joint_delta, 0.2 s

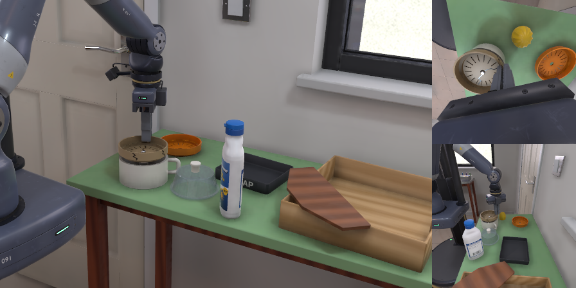R joints -88 39 90 0 50 58, 76 450 805, 0 0 -100, -50 86 0, 3. Torso joints 411. Base. Camera 867 -544 1277, -48 80 -36, 85 53 4

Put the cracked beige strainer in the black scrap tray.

R512476466500559478497 B500500500
